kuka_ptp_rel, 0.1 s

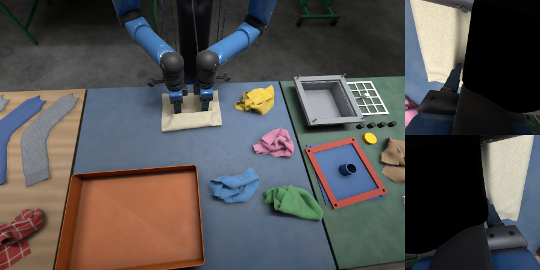R joints -35 -15 117 -3 -97 -63, 315 -62 18, 10 1 -100, 99 14 10, 50. L joints -40 -15 118 -4 -99 -43, 299 53 19, 9 1 -100, -99 -14 -9, 50. Torso joints 705. Base. Camera 738 10 704, -39 5 -92, 0 100 6

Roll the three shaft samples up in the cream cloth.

R: PTP_REL {A1 0.06, A2 -0.23, A3 0.48, A4 0.56, A5 -1.24, A6 0.03}
L: PTP_REL {A1 -0.12, A2 -0.58, A3 0.82, A4 0.69, A5 -0.63, A6 0.24}
